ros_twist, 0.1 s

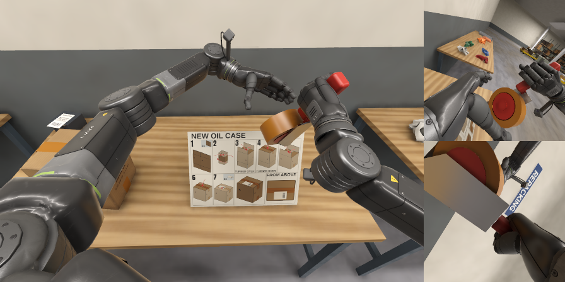R 556 -5 1259, 95 -30 7, 28 94 20, 0, tips 13 61 107, 21 40 77, 6 40 66, -9 35 63, -20 33 61. L 552 118 1187, -60 -69 -41, -75 66 -1, 96, tips 15 23 117, 21 -116 118, 4 -117 119, -13 -117 115, -28 -114 95. Base. Head 29 43. Camera 66 41 1483, 64 35 -69, 48 -88 0

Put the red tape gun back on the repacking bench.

right_twist: {linear: {x: 0.000, y: 0.000, z: 0.000}, angular: {x: 0.00, y: 0.00, z: 0.00}}
right_gripper: {position: 0.000}
right_thumb: {thumb_x: 0.000, thumb_y: 0.000, thumb_z: 0.000}
right_index: {index_x: 0.000, index_y: 0.000, index_z: 0.000}
right_middle: {middle_x: 0.000, middle_y: 0.000, middle_z: 0.000}
right_ring: {ring_x: 0.000, ring_y: 0.000, ring_z: 0.000}
right_little: {little_x: 0.000, little_y: 0.000, little_z: 0.000}
left_twist: {linear: {x: -0.061, y: -0.091, z: -0.064}, angular: {x: -0.11, y: 0.06, z: -0.29}}
left_gripper: {position: 0.096}
left_thumb: {thumb_x: 0.000, thumb_y: 0.000, thumb_z: 0.000}
left_index: {index_x: 0.000, index_y: 0.000, index_z: 0.000}
left_middle: {middle_x: 0.000, middle_y: 0.000, middle_z: 0.000}
left_ring: {ring_x: 0.000, ring_y: 0.000, ring_z: 0.000}
left_little: {little_x: 0.000, little_y: 0.000, little_z: 0.000}
cmd_vel: {linear: {x: 0.000, y: 0.000}, angular: {z: 0.00}}
head: {pan: 0.00, tilt: 0.00}
